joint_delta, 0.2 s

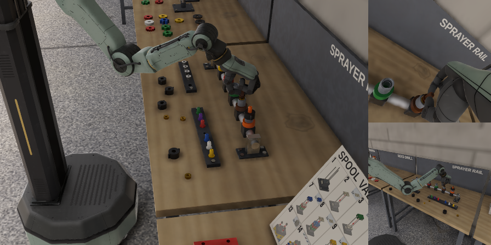R joints 29 39 84 15 -85 -21, 734 -284 929, 6 -2 -100, 99 -9 6, 1, tips 22 41 128, 25 68 130, 8 54 76, -14 51 67. Torso joints 580. Base. Camera 501 -1509 1685, 2 82 -58, 100 -3 -1

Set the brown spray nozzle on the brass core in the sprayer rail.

R500498499500503499499t500504498i500495498m500499501r500499500 B500500500
